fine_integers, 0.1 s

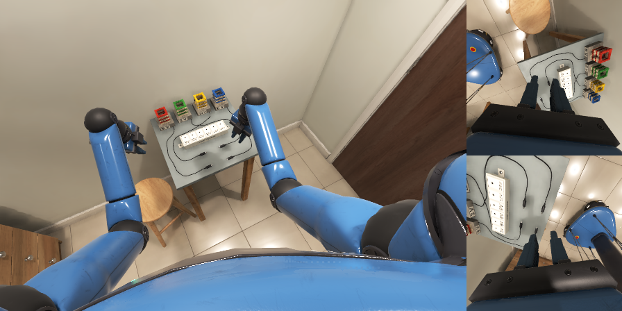R 592 -131 1026, 8 20 -98, -72 -67 -19, 26. L 582 239 1074, 23 -12 -97, 95 -19 25, 26. Camera 96 -13 1740, 50 -10 -86, -19 -98 0
59241,-13135,102562,-26852,11600,119,2604,58248,23884,107376,22435,18290,1522,2648

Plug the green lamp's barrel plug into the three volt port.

63347,-11676,104604,-25411,13273,850,2604,58670,23127,109314,20229,19674,1305,2648
